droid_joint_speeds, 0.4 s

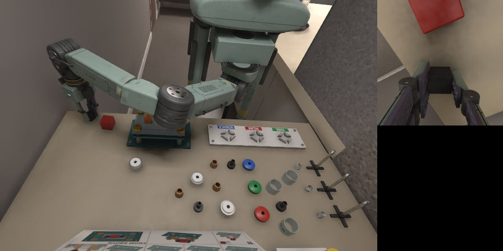R joints 37 105 86 84 75 95 -4, 317 -560 28, 0 0 -100, 88 -48 0, 27. Torso joints 576. Base. Camera 862 -238 571, -68 8 -73, 2 100 9

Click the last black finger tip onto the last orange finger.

[-0.08, 0.16, -0.15, 0.01, -0.15, 0.15, -0.07, 0.83, 0.000, 0.000, 0.000, 0.000]
